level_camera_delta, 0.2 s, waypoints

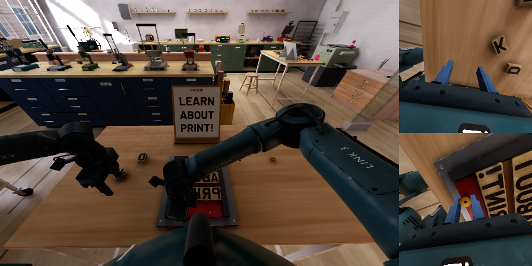R -51 485 173, 0 100 0, 14 0 99, 24. L -294 423 237, 0 100 0, -2 0 100, 55. Base. Head 0 40. Camera 532, 0 64 77, 100 0 0

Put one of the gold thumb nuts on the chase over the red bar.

R500506500500500500494 B500500500
